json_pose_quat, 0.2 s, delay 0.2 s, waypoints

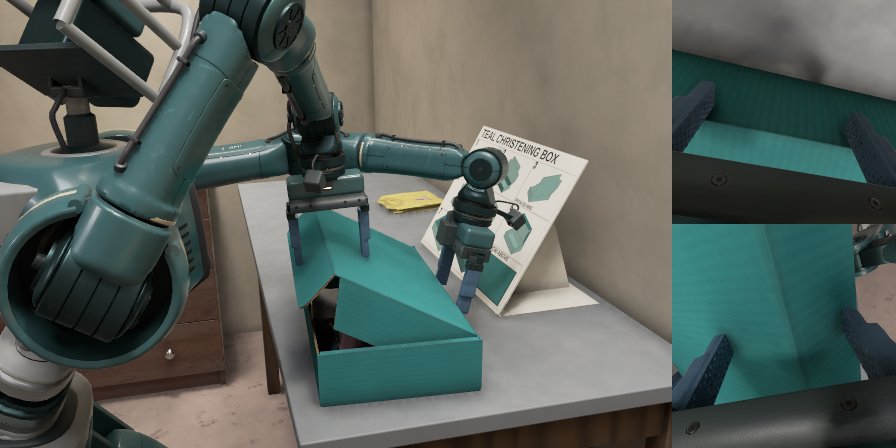R 351 52 167, 5 0 -100, -99 14 -5, 90. L 550 57 73, -25 4 -97, -12 -99 -1, 107. Base. Camera 148 -862 497, 22 93 -29, 97 -24 -4
{"right": {"position": [0.351, 0.052, 0.167], "rotation": [0.018, -0.656, 0.755, -0.017], "gripper": 0.090}, "left": {"position": [0.550, 0.057, 0.073], "rotation": [0.010, -0.990, 0.059, 0.126], "gripper": 0.107}, "base": [0.000, 0.000, 0.000]}

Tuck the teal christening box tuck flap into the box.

{"right": {"position": [0.360, 0.051, 0.159], "rotation": [0.033, -0.658, 0.752, -0.032]}}
